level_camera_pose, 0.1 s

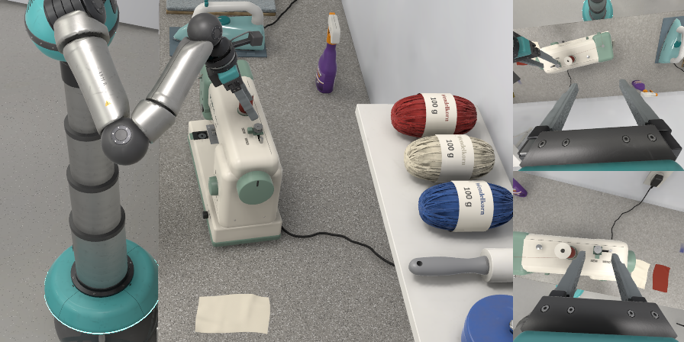R 72 1106 1301, 45 89 9, 21 -1 -98, 50. L 77 901 1503, 0 100 0, -9 0 100, 80. Camera 1472, 6 71 70, 100 -8 0
R518777575545589509521499402050 L519725626500600500491500600080

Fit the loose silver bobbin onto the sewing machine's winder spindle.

R515771574545589509521500402050
